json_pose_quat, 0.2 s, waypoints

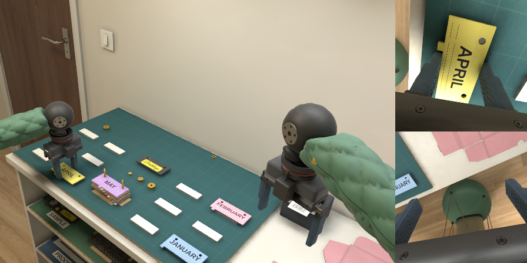R 651 -85 1090, 0 0 -100, 0 -100 0, 110. L 490 647 830, 0 0 -100, 98 21 0, 49. Camera 144 -369 1606, 58 64 -51, 77 -64 6
{"right": {"position": [0.651, -0.085, 1.090], "rotation": [0.001, 1.000, 0.000, -0.001], "gripper": 0.110}, "left": {"position": [0.490, 0.647, 0.830], "rotation": [0.001, -0.630, -0.776, -0.001], "gripper": 0.049}}

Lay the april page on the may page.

{"right": {"position": [0.651, -0.086, 1.091]}, "left": {"position": [0.490, 0.646, 0.842], "rotation": [-0.002, -0.632, -0.775, 0.000], "gripper": 0.044}}
